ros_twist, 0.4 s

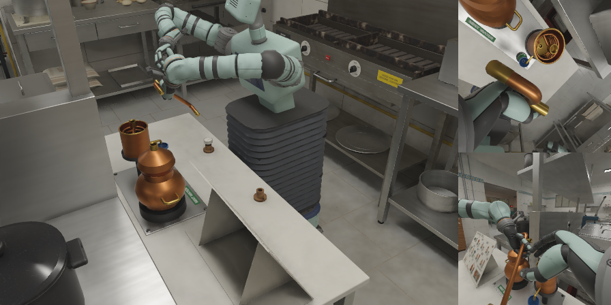R 487 12 390, -4 78 -62, 91 28 29, 34, tips 12 16 105, 18 63 105, 4 63 105. L 558 78 356, -4 -99 -10, 0 -10 100, 0, tips 11 -35 102, 15 -41 105, 4 -43 104. Base. Camera 998 1373 927, -40 -74 -54, -87 50 -3

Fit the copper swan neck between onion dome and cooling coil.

right_twist: {linear: {x: -0.005, y: 0.013, z: -0.014}, angular: {x: 0.03, y: 0.47, z: -0.53}}
right_gripper: {position: 0.034}
right_thumb: {thumb_x: 0.000, thumb_y: 0.000, thumb_z: 0.000}
right_index: {index_x: 0.000, index_y: 0.000, index_z: 0.000}
right_middle: {middle_x: 0.000, middle_y: 0.000, middle_z: 0.000}
left_twist: {linear: {x: 0.000, y: 0.000, z: 0.000}, angular: {x: 0.00, y: 0.00, z: 0.00}}
left_gripper: {position: 0.000}
left_thumb: {thumb_x: 0.000, thumb_y: 0.000, thumb_z: 0.000}
left_index: {index_x: 0.000, index_y: 0.000, index_z: 0.000}
left_middle: {middle_x: 0.000, middle_y: 0.000, middle_z: 0.000}
cmd_vel: {linear: {x: 0.000, y: 0.000}, angular: {z: 0.000}}
